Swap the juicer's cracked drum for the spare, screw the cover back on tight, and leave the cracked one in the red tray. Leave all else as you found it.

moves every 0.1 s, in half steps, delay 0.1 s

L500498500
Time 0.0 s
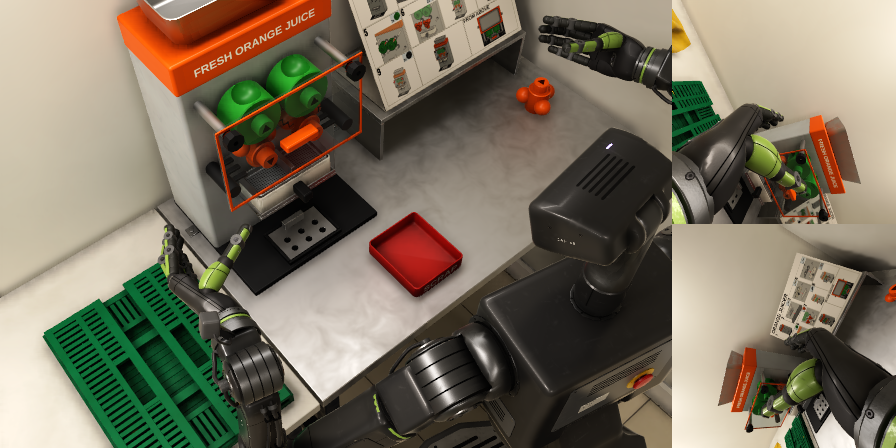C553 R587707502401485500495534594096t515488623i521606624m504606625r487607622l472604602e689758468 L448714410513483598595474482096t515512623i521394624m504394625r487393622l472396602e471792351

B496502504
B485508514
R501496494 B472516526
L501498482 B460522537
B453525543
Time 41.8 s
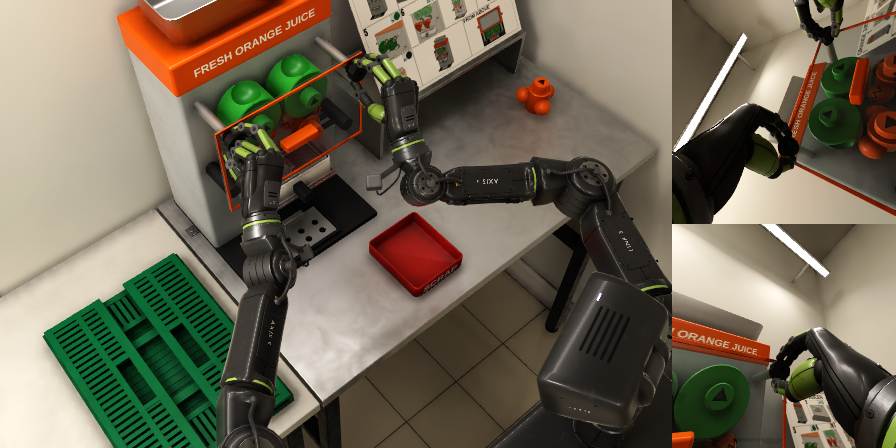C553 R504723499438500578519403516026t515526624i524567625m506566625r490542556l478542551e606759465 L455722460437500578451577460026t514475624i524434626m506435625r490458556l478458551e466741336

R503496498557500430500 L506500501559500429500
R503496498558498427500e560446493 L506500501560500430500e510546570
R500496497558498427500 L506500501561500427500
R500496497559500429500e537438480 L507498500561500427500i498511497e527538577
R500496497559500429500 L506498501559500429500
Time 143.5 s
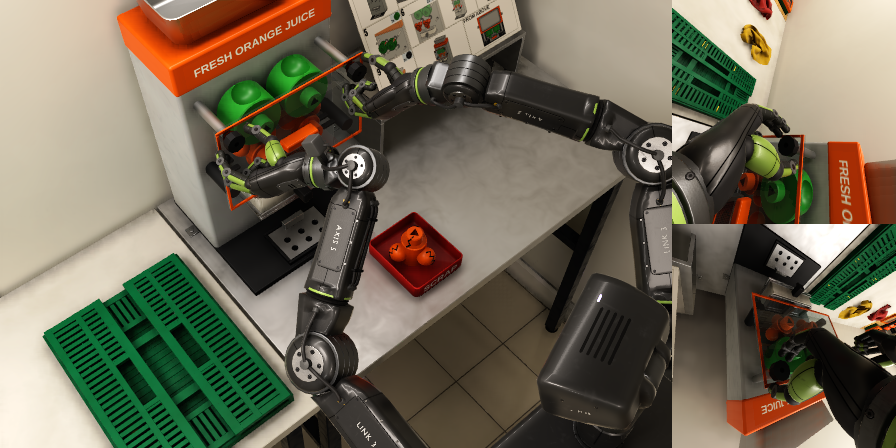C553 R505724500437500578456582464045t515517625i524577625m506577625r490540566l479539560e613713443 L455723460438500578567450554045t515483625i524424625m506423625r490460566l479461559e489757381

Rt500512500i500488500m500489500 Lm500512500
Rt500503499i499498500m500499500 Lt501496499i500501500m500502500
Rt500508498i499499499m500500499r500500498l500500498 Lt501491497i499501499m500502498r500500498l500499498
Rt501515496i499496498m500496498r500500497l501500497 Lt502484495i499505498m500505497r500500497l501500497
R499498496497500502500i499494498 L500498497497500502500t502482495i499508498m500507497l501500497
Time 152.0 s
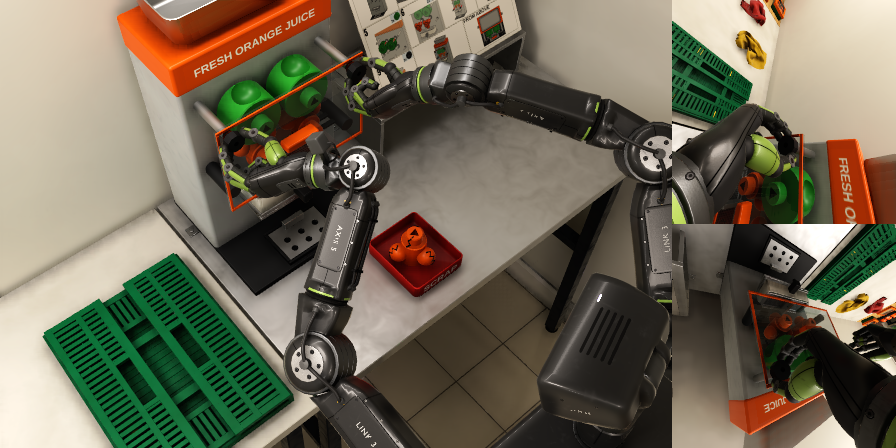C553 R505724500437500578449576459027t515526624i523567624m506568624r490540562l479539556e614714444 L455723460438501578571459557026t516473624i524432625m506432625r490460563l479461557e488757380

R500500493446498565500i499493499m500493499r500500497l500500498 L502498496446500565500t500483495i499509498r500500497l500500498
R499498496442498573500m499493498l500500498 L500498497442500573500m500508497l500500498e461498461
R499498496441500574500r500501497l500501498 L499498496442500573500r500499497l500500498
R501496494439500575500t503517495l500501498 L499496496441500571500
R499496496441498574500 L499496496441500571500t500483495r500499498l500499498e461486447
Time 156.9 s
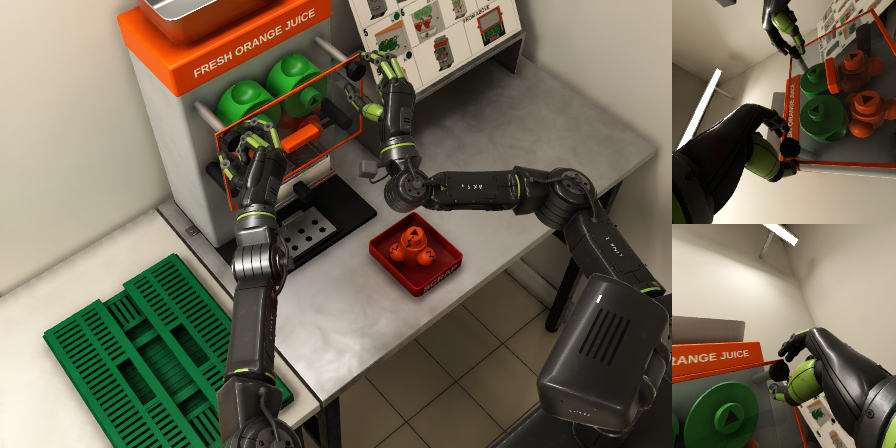C553 R504723499438500578543416534045t515516624i524577626m506576625r490540566l478540558e595763461 L456722460438500579433552447045t515483624i524423626m507423625r490460564l479461559e471728332

R502498499569500416500l500500501 L500500500569498416500r500500502
R503494498569500416500e582448506 L503498498571498417500e491560562
R503494498568498417500 L503498498571498417500
R503494498567498415500e564434489 L504496499571498417500e511552579
R502494499568500414500 L503498500569498416500
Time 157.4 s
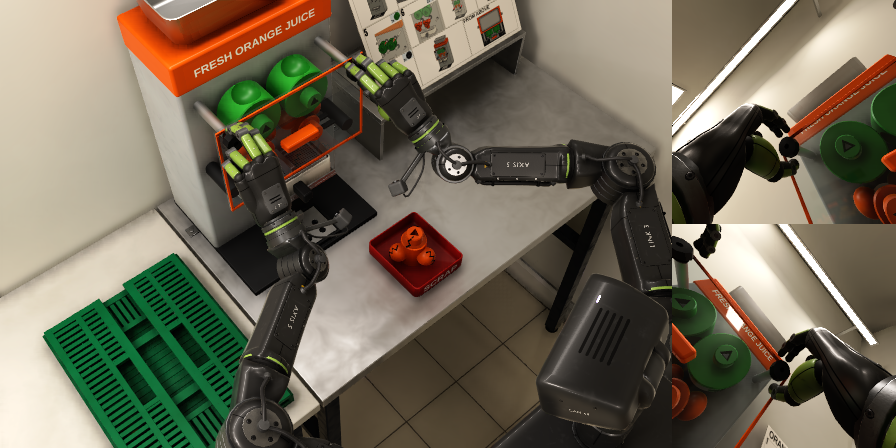C553 R504724499438500578466410472045t515516624i524577626m506576625r490540566l478539559e618751465 L455723460438500578502600501045t515483624i524423626m507423625r490460566l479461559e467743346

R502492496569500416500e535424474 L504496499571498417500e529542583
R501494494569498416500e518420467 L502498499571498417500
R501492494568500414500 L502496499571500415500
R499494496568502414500 L502496499571500415500e547522570
R498496494567500415500 L502496496569498416500
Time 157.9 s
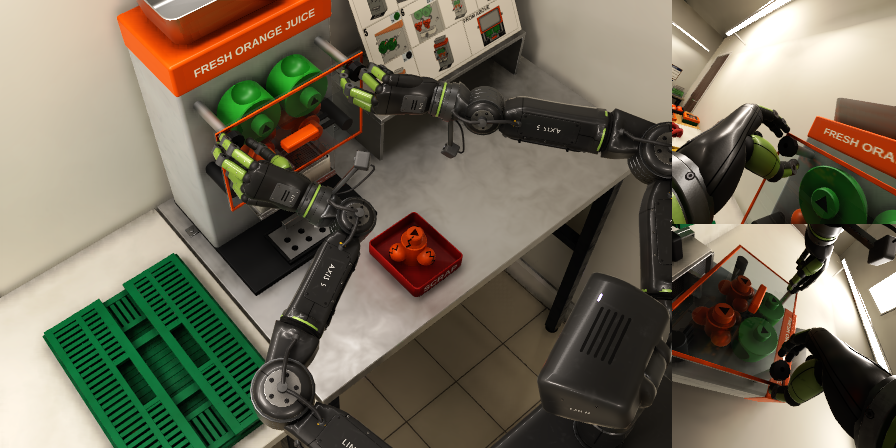C553 R505724500437499578422493438045t515516624i524577626m506576625r490540566l478539559e626730456 L456723461438500578569549554045t515483624i524423626m507423625r490460566l479461559e475754366

R499500496567500415500 L502496496569500416500e548504554
R499500496565502417500 L500500497566500418500
R498498494555502429500 L499496496557500433500
R500496493541502447500 L499498496542500449500
R501498494521500472500 L500498497524500472500
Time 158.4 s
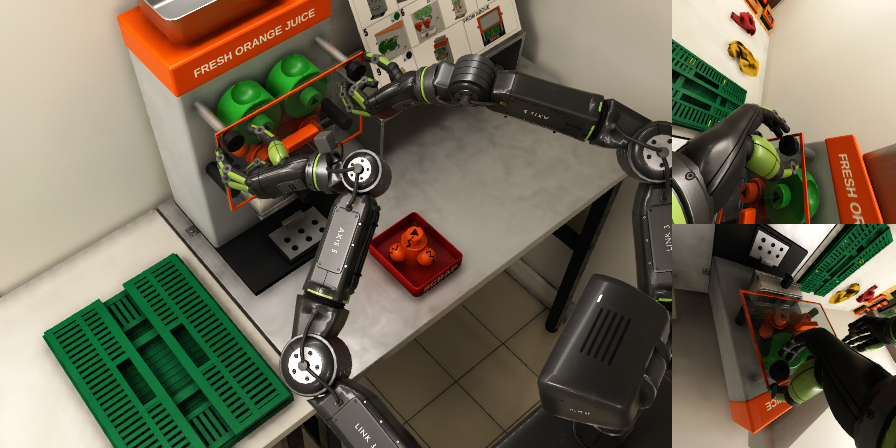C553 R505724500437500578449576459045t515516624i524577626m506576625r490540566l478539559e615716446 L456723460438500578571459557045t515483624i524423626m507423625r490460566l479461559e486756379

R500500497507500492500
L502496499500500500500
hold
Rt500506500i500494500m500494500 Lt500494500i500506500m500506500
R501496494500500500500t500512500i500488500m500488500 Lt500488500i500513500m500512500
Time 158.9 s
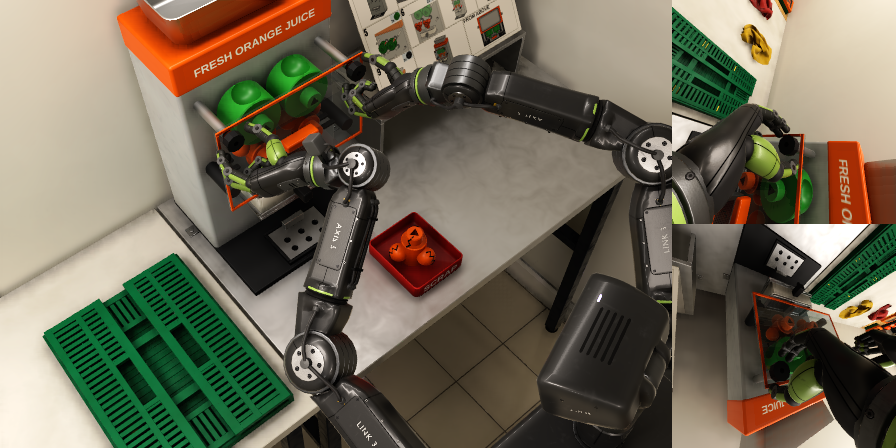C553 R505724500437500578455582464045t515516624i524577626m506576625r490540566l478539559e613714443 L456723461437500578567450554045t515483624i524423626m507423625r490460566l479461559e488756380

Rt500512500i500488500 Lm500512500
Rt500506500i500494500m500495500 Lt500497499i500502499m500502499
Rt500504499i499497499m500499499 Lt501491497i499504498m499504497r500499498l500500498
Rt501516495i498492497m500494497r500500498l501500498 Lt502479493i498509496m499509495r500500497l501500497
Rt502527491i498487496m500488495r500500497 L503498498t503473491i498514496m499513495
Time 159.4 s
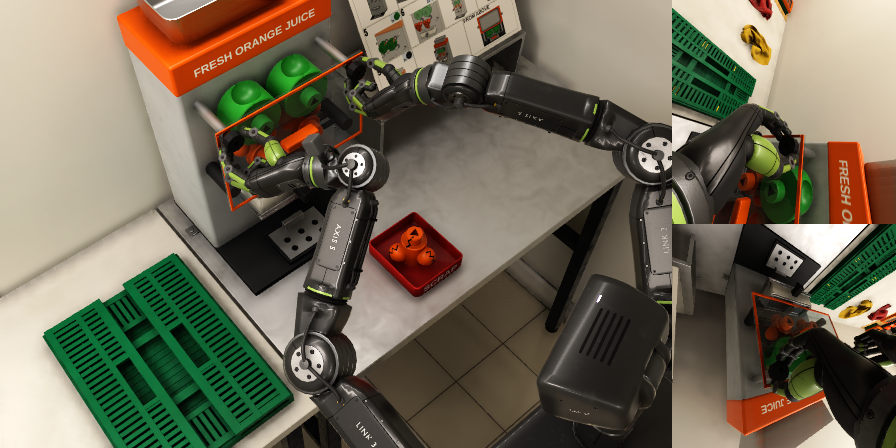C553 R505724500437500578455582464028t515524625i524567626m506567626r490540566l478539559e613714443 L455723460437500578567450554029t515474624i524431625m506431625r490460566l479461559e488756380

R500498497t503530489i498485495m500487494l501500497 Lt502475491r500500497l501499497
R500498497498500501500t503530489i498484495m500486494r500500497 L502498496498500501500t503474491i498516496m500514495r500500497
R500498497488500514500r500500497l501500498 L502498496488500514500m500514495l500500498e492496493
R500500497476500531500i498484495m499486495r500500497l500500498 L502498496476500531500r500500497l500500498
R500500497460500547500r500500497l500500498 L502498496461500549500t502473490l500500498
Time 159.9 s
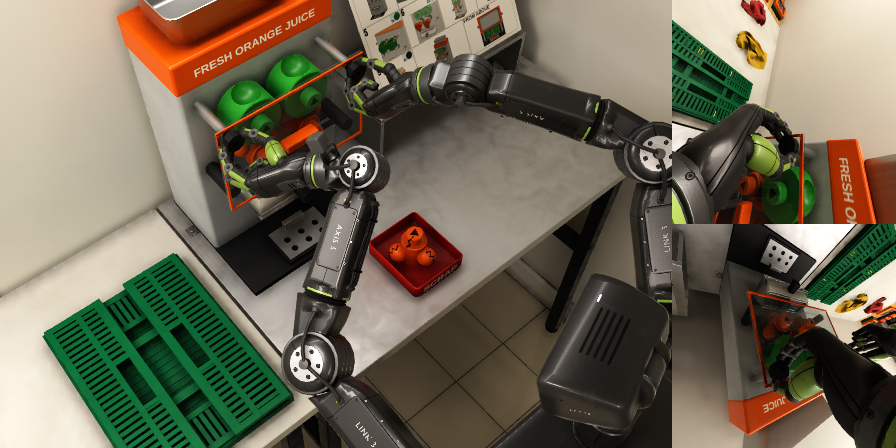C553 R505724500437500578452578461025t515526624i524566625m507566625r490540562l479540556e614714444 L455723460437501578569455556025t516472623i524432625m506432624r490460561l479460555e487755380

R500498497450498560500 L502496496451500561500
R500498497446498568500r500501497l500501498 L502496496446500565500t501473490r500499498l500499498e468494467
R500498497444500569500t505528491i498485496m500487495l500501498 L502496496446500568500
R500498497444500569500 L502496496444500569500
R500498497444500569500t505526491i498486496m499488495r499501498l500501498 L500496497445500566500r499499499l500499499e465488454
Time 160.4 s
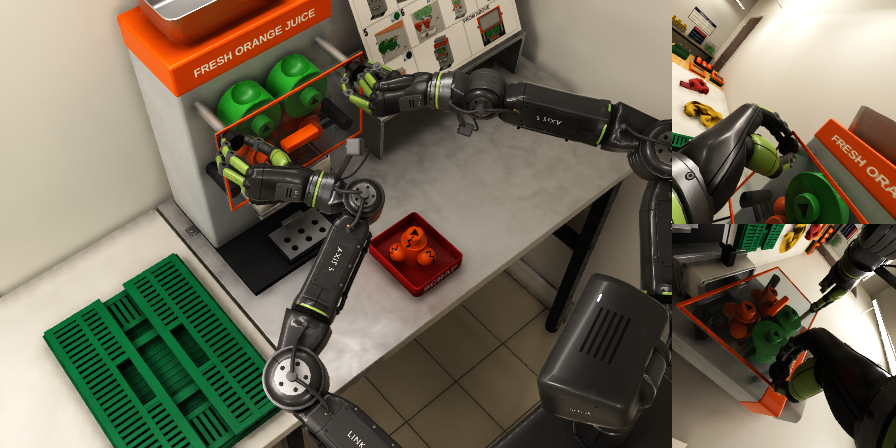C553 R505724500437501578423511438025t514526624i524566625m506565625r490541558l479541552e624724453 L455723460437500578574533559025t515472623i524432625m506432625r490459558l478459552e479755372

R500498497446498568500t505525492i497487496m499489496 L500496497445500566500
R502498499446498568500t505522493i498489496m499490496l500501499 L502496496446500568500e469476446
R502498499445500571500t504521494r500502499 L500496497446500568500t504473490r500499499
R500498497445500571500 L500496497445500566500e476468438
R502498496444500569500t504525492i498486496m500489496e463560520 L500496497445500566500
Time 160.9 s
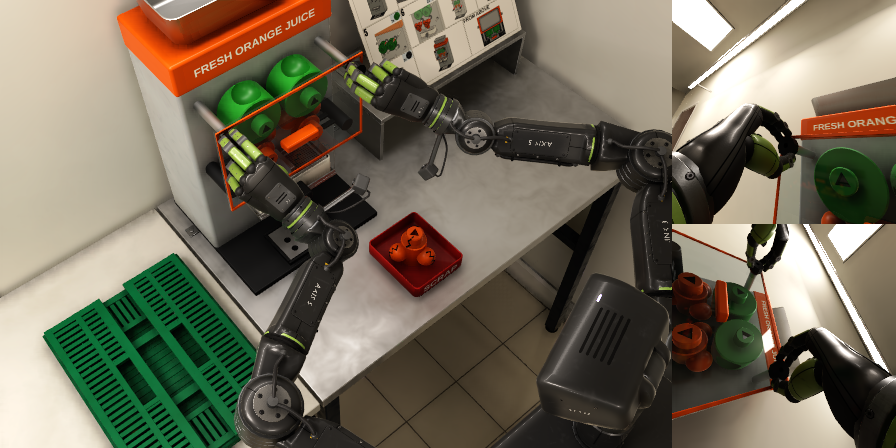C553 R504723500437500578442434453025t515526624i524566625m506565625r490542556l478542551e625740461 L455723461437500578530592525025t514472624i524433625m506432625r490458557l478459551e470750358

R502498496444500569500t504529490i497485495m500487495 L502496496446502568500
R500498497444500569500t504530489i497484495e444554509 L502494496445502566500e491460442
R502498496444500569500t505530489m499486494 L502494499445500566500
R502498496447500569500e430544497 L503494498445500566500e505454454
R500498497445500571500 L504496499445502566500e512450459
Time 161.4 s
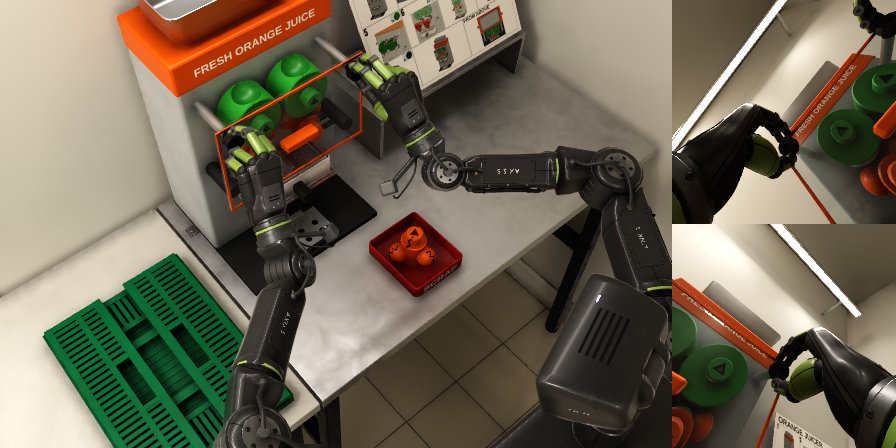C553 R504723500437500578499400499025t515526624i524566625m506565625r490543556l478542551e614755465 L455723460437500577468591474025t516473624i524433625m506433624r490458556l478459551e467740341

R502498496444500569500 L504496499445502566500
R502496496444500569500t506528490m500487495 L504496499445502566500t500471490m500511496r500499499e519454476
R502498496444500569500 L506496501443502567500
R503498498445500566500t507526491i498486496m500487495e428516471 L506498501445500566500
R503498498453502555500t508525492m500487495 L506498501455500553500t496471489
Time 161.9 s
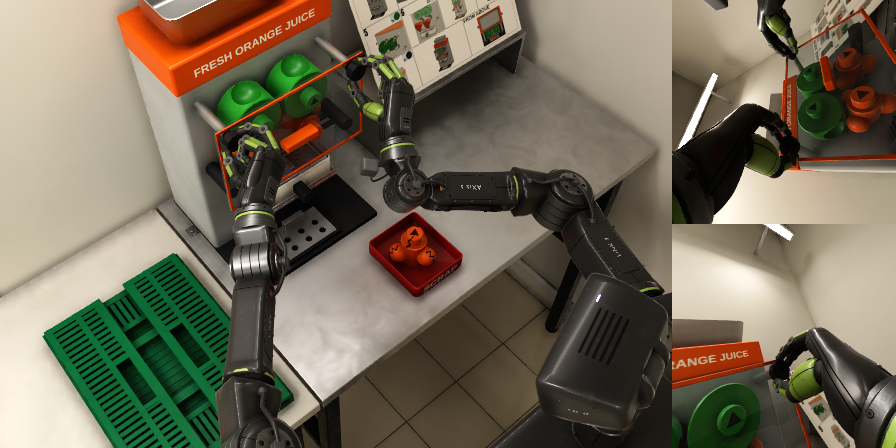C553 R504723500437500578557431545025t512526624i524566625m506566625r490543556l478542551e594764461 L455722460437500578426531441024t520473624i524433625m505434624r490457556l478459551e471727332

R503498498467502540500t510524493i497488496m500487495 L506500501467500537500t493472489
R503500498482500523500t512522493m499488495 L504500499483500520500
Rt513521494i497490497 L504498499493500508500t490473489
Rt514520494m499489495
Lt489473489
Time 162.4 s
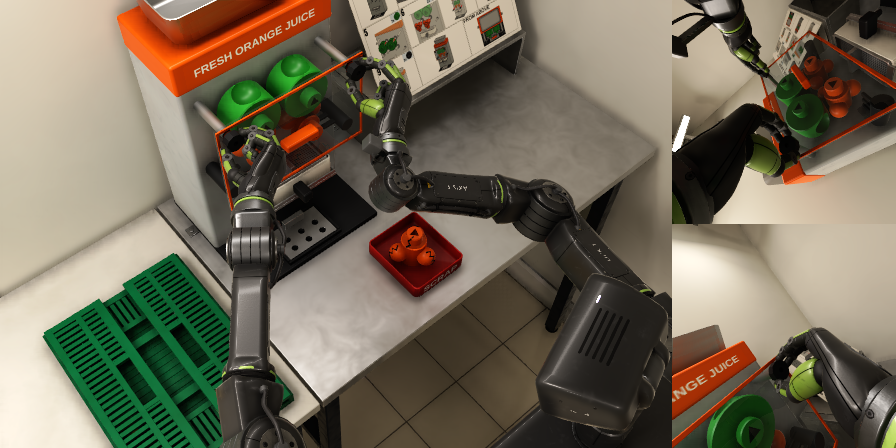C553 R504723500438500578571457556025t510526624i524566625m506566625r490543556l478542551e585765457 L455722460437500578422501437024t522472624i523432625m505434625r490457556l478459551e472725332

Rt513522494i497488497m500489496
Rt513524493i497486496m499488496 Lt487473489
R502494496495500506500t513527491i497484495m499487495
R502494496488500517500t514526491i497484495
R502494496479500528500t514525491i497485495m500489495 Lt487473489m501511496
R502494496469500538500t515523492i496486495m500490496e469496478
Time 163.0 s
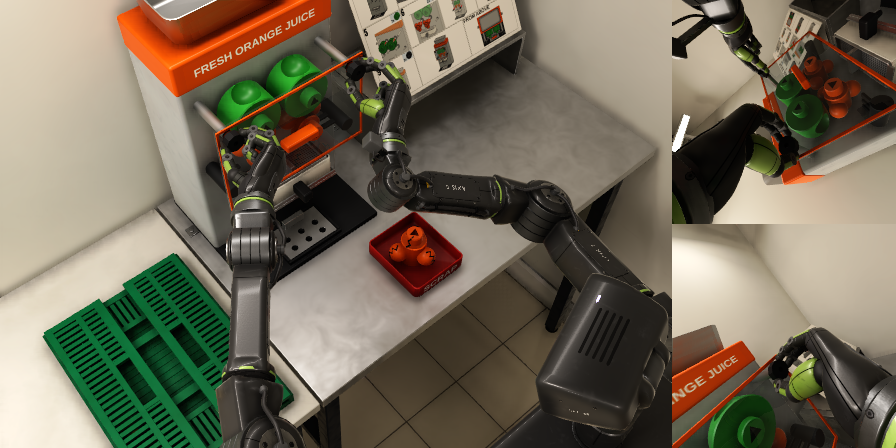C553 R504723500438500578573463558024t511526624i525566626m505565625r490543556l478542551e584766456 L455723460437500578422501437024t521472624i523433625m505434625r490457556l478459551e472726332

R502498496469500538500t509522493i497487496 Lt486473489
R503500498474500532500t508522493m501487495
R504502499481500522500t508524492i497486495m501485494
R504502499
Rt501520493
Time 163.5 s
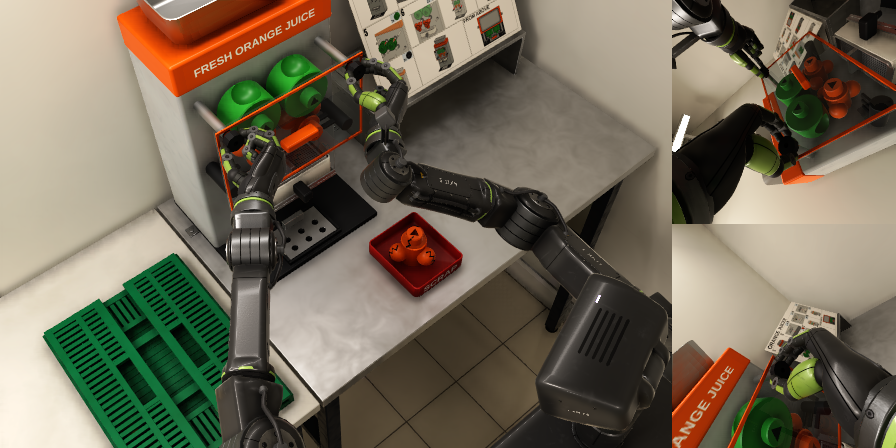C553 R504722499438500578578498562022t522529624i525564625m506568626r490543556l478542551e577765452 L455723460437500578422501437024t519472624i523433625m506433625r490457556l478459551e472726332

hold
hold
R502504499486500515500t500520493i497488496m499484494
R502504499476500528500
R502506499472500533500e484494485
R500508497473500530500
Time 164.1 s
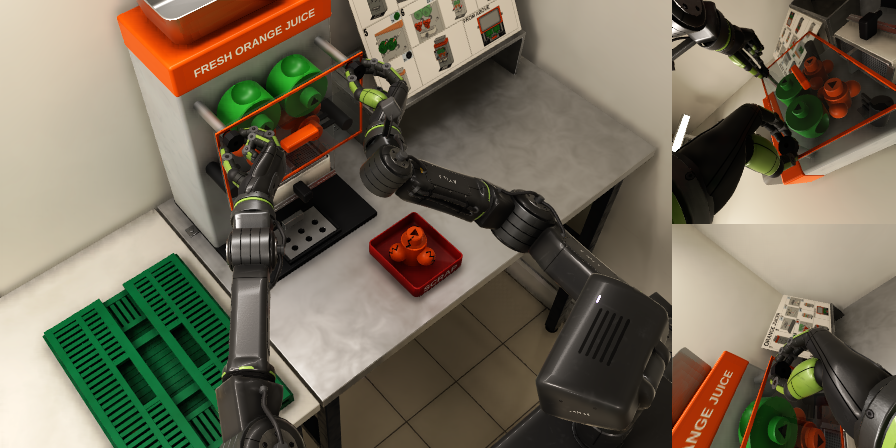C553 R504722499438499578578512562022t518528624i525563625m506568626r490543556l478542551e574764450 L455723460437500578422501437024t519472624i523433625m506433625r490457556l478459551e472726332

R500508497482500519500t504521493i497490497m500482493
R500510497
hold
Rt506520494i497492497m499485494
Rt504514496i498494498m499489496 Lt494480493i499511497m500509497
Rt501505499i499498499m500496499 L506496501498500504500t496493498i500504499m500503499
R500510497496498501500t500499500i500501500m500501500 Lt500501500i500499500m500499500
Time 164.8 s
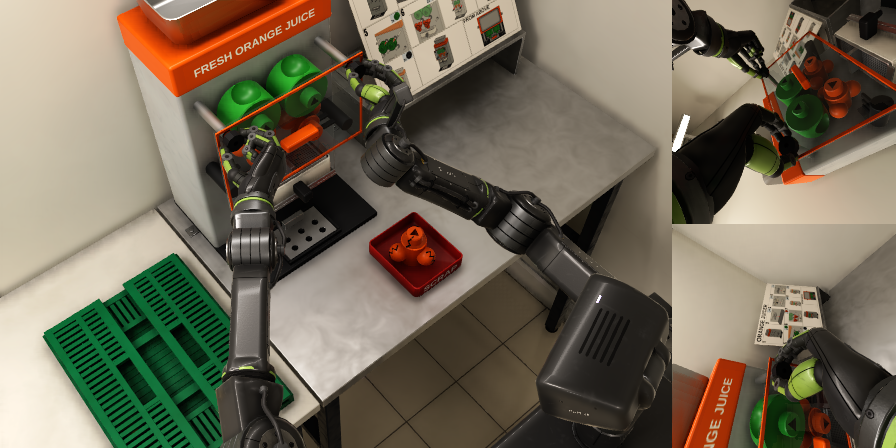C553 R504721500438499578575530559023t515528624i525562625m507570626r490543556l478542551e573762448 L455723460437500578422501437025t519473624i524433625m506433625r490457556l478459551e472726332

Rt500497500i500503500m500502500 Lt499503500i500497500m500496500
R502508499498500501500t500495500i499503500m500504500 Lt498504500i500495500m500494500
Rt499483500i501517499m500515499r500498504l500498504 Lt496517500i500483500m500484500r500502504l500501504
R503500498t499482500i500522499m499513499r500499504l500499503 L505500496t495519500i500485500r500501504l500501503
R512496489t499488500i498519499r500498507l501498506 L512500489t496513500i500490500r500502507l501502506
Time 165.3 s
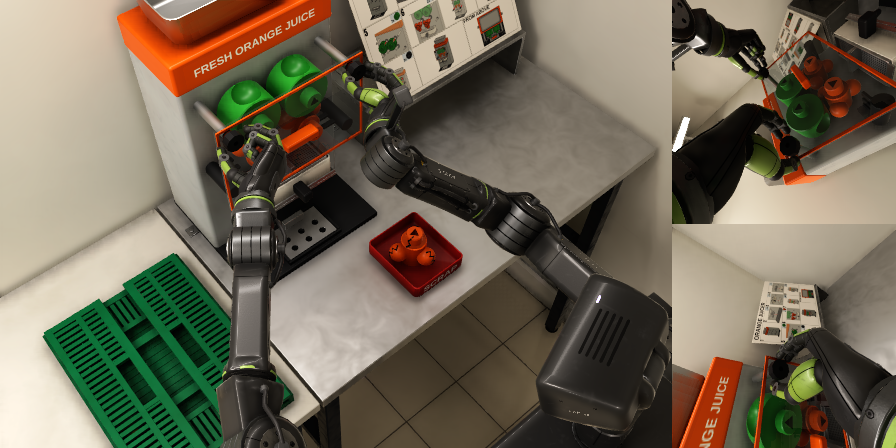C553 R504723499438500578574531559037t516521624i526571626m507576626r490542556l478541552e572763448 L455722460437500578422500437039t519480624i524426626m506426625r490457556l478459551e472725332

R523496478502500499500i497506500m499502500l501500503 L522500476502500499500t498503500l500500503
R538498467505500494500i498498500r500500504l500500503 L534500462505500494500r500500504l500500503
R547500460510500487500r500500502l500500502 L537500450509500486500r500500502l500500502
R554502465521500474500r500500502e541516532 L529502446521500474500t500499500r500500502
R551506475530500463500e557512540 L518506447530500463500e490512453
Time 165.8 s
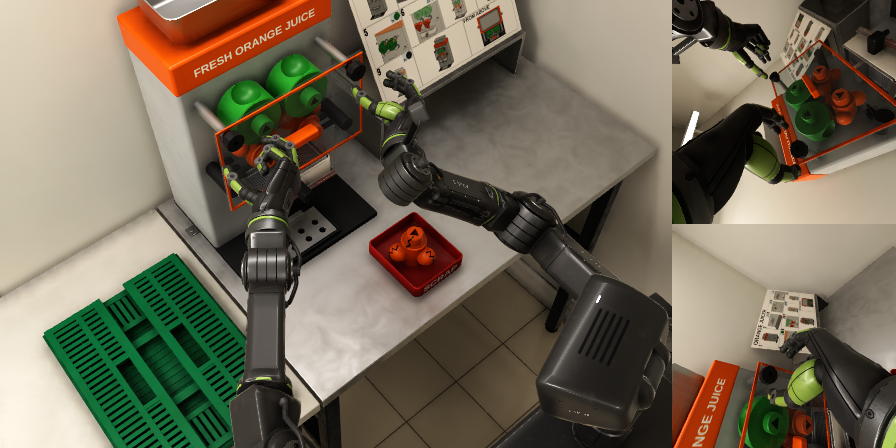C553 R512723491437500578576522561061t515509624i524585625m506585626r490541564l478540558e576766451 L462722451438500578422509438061t515491624i524416626m506416625r490459564l478460558e478717324

R550510483533502458500r500500502l501500501e564510539 L510510450535500456500r500500502l501500501e464544455
R548510484535502456500e569508536 L509508451537500455500e452566459
R548508484537500455500e574504535 L511508452535500456500e449580465
R550506483537500455500l500499501e578500531 L513506450536500458500l500501501e453586470
R550506483535500456500e580496527 L512504449536500458500e463578477
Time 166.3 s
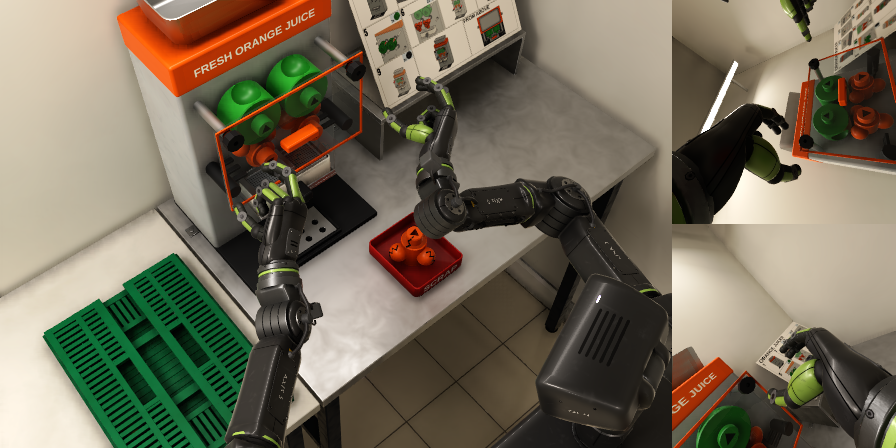C553 R525726486438500578575470559061t515509624i524585625m506585626r490541566l479540559e594769461 L464725437437500578437558449060t515491624i524416626m506416625r490459566l479460559e470728312

R548506484535500459500e581494522 L510504453535500459500
R542504486529500466500e571492515 L509504461529500466500
R530504490521500474500 L508502471521500474500
R516500495512500486500 L505500484512500486500
R506498498
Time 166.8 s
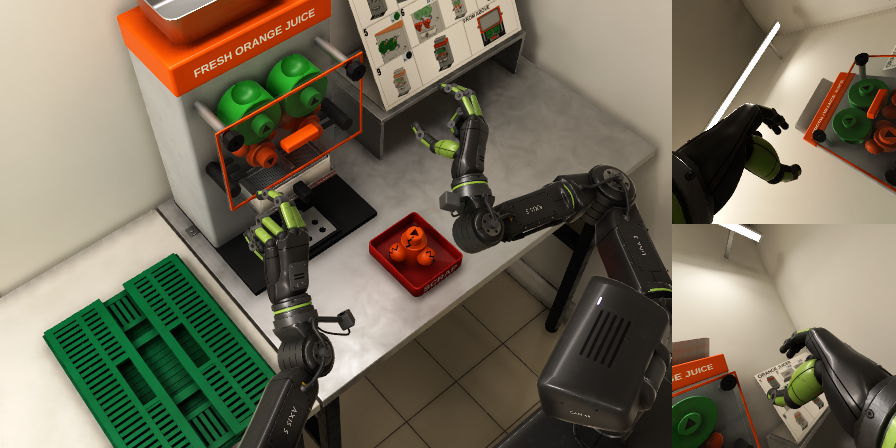C553 R535728482438500578559434547061t515509624i524585625m506585626r490541566l479539560e614767466 L466727426437500578460586468060t515491624i524416626m506416625r490459566l478461560e464743307

hold
hold
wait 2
R504498499 L504498499
R506498501 L504498502
R504498502
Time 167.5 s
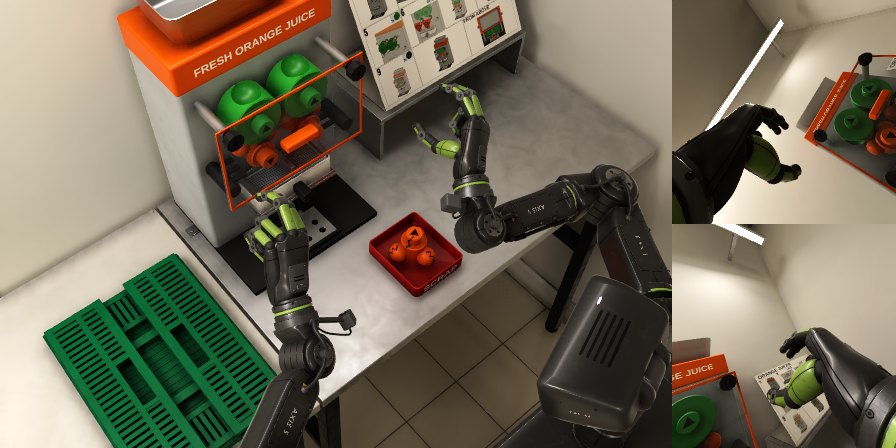C553 R535728482438500578558433546061t515509624i524585625m506585626r490541566l479539560e615767466 L466727426437500578461587469060t515491624i524416626m506416625r490459566l478461560e463743307

hold
hold
hold
hold
hold
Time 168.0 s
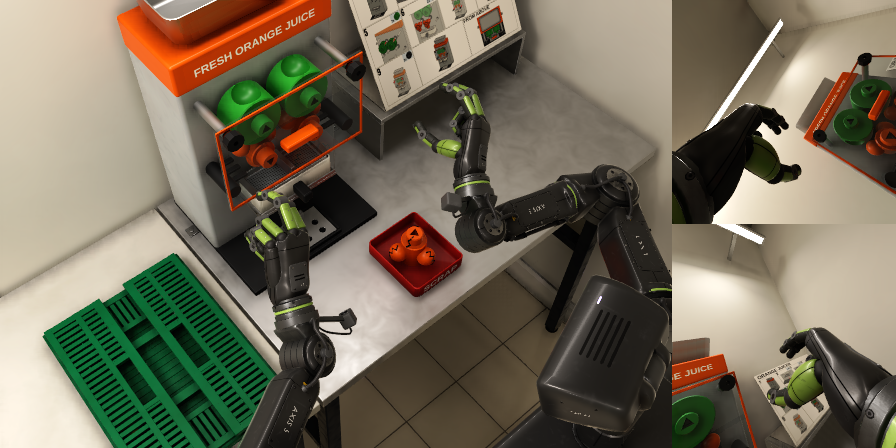C553 R535728482438500578558433546061t515509624i524585625m506585626r490541566l479539560e615767466 L466727427437500578461587469060t515491624i524416626m506416625r490459566l478461560e463743308

hold
hold
hold
hold
hold
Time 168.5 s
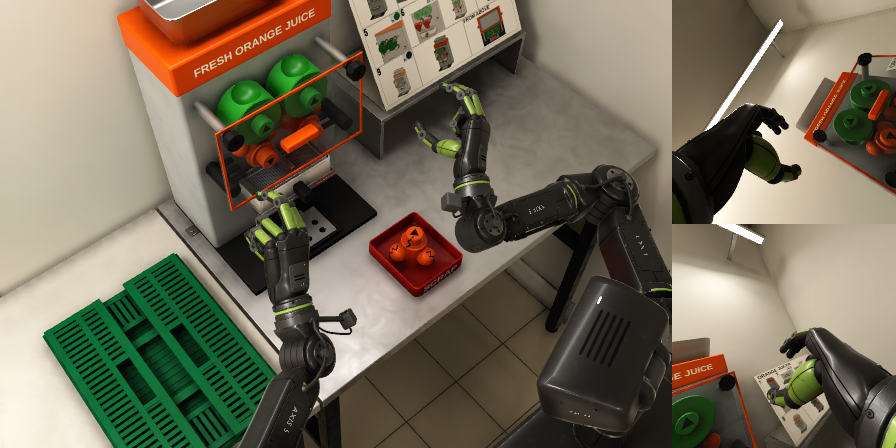C553 R535728482438500578558433546061t515509624i524585625m506585626r490541566l479539560e615767466 L466727427437500578461587469060t515491624i524416626m506416625r490459566l478461560e463743308

done
